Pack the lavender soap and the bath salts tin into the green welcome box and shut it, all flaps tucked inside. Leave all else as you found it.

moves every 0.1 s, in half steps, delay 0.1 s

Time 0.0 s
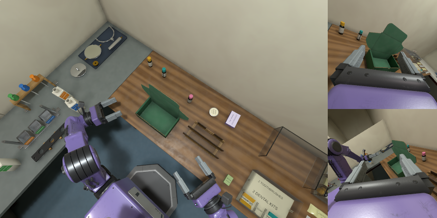C572 R516655244445507583581528551094e580680127 L438689313589507546545462419094e434628245

hold
R500498500 L500498500
R500490500e500490500 L500490500e500490500
R500480500e500480500 L500480500e500480500
R500468500e500468500 L500468500e499468502
R498458499e500458500 L500458500e499456502
R500448500e500448500 L500446500e500448500
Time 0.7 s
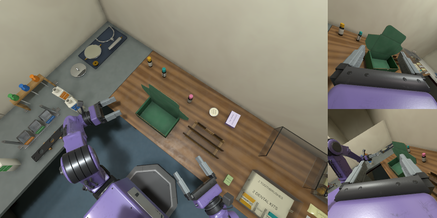C572 R516651244445507583581528552094e580675127 L438684313589507546545462419094e434624245

R500436500e499440502 L500436500e499442494
R500430500e500436503 L498430499e501440488
R500432500e499440502 L498434499e502442491
R498438499e499442502 L500440500e501444496
R500444500e500444500 L500444500e501444498
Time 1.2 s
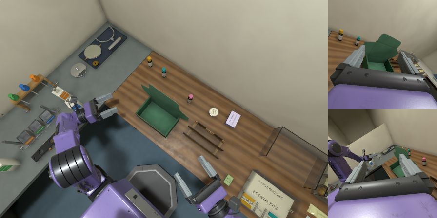C572 R516638244445507583581528552094e580663128 L437672313588507546545462419094e434612244

R500446500e500446500 L502446501e499444502
R500446500e500444500 L500444500e500444500
R500446500e500446500 L500446500e499444502
R500444500e500444500 L500444500e500444500
R500444500e500444500 L500444500e500444500
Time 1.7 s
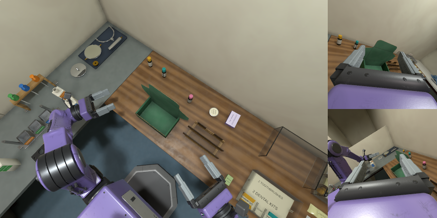C572 R516627244445507583581528552094e580652128 L438661313589507546545462419094e434601244

R500446500e500444500 L500446500e499444502
R500444500e500444500 L500444500e500444500
R500444500e500446500 L500446500e499444502
R500442500e500444500 L500442500e501444498
R500446500e500444500 L500444500e500444500
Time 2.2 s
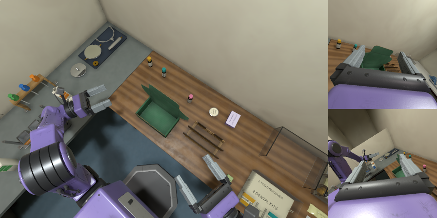C572 R516616244445507583581528552094e580641128 L438650313589507546545462419094e434590244

R500444500e500444500 L500444500e500444500
R500444500e500444500 L498444499e500444500
R500444500e500444500 L500444500e500444500
R500446500e500444500 L500446500e500444500
R500448500e501446498 L500448500e500444503
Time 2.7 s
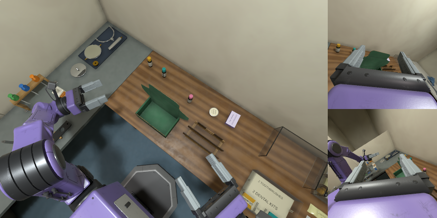C572 R516605244445507583581528552094e580630128 L438638313589507546545462419094e434579244

R500444500e500446500 L500444500e500444500
R500446500e500446500 L500446500e500444503
R498442499e500444500 L500442500e500444500
R498444499e498444499 L500444500e500444500
R500448500e500446497 L500450500e499446504
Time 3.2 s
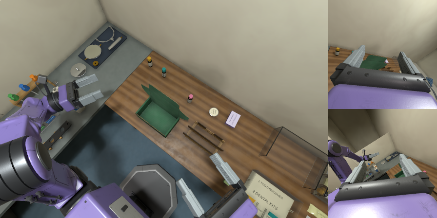C572 R516594244445507583581528552094e580619128 L438627313589507546545462419094e434568244

R500458500e501450496 L498458499e499448512
R500470500e501464496 L500470500e499460512
R500484500
L500492500
hold
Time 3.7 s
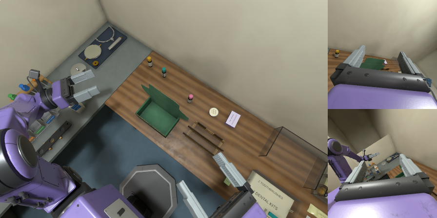C572 R516588244445507583581528551094e580612127 L438622313589507546545462419094e434561246

hold
B501500503
B504500514
B510500531
B516501549
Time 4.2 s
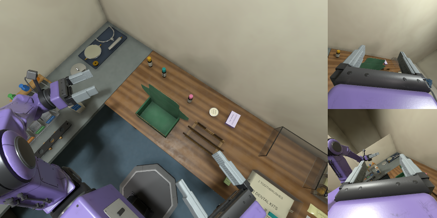C572 R514588247442507581579527554094e583612133 L433621313587507549548462421094e432561246

L498502506 B520501563
R500502510 B522501570
R496500505 B523501570
B521501565
B517501554
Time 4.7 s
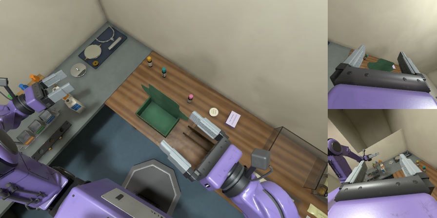C572 R502588269425507566565528571094e595612173 L408622314573507568565462434094e422561248

B512501538
B506500518
R504498495 L502498497
R505498494 L505498496
hold
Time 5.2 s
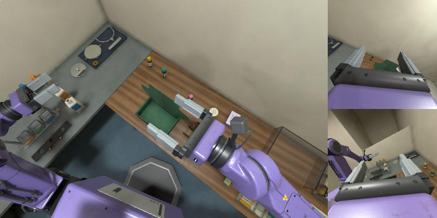C572 R497588275420507560559528576094e597612185 L400622313568507573569462439094e419561248

hold
hold
hold
hold
hold
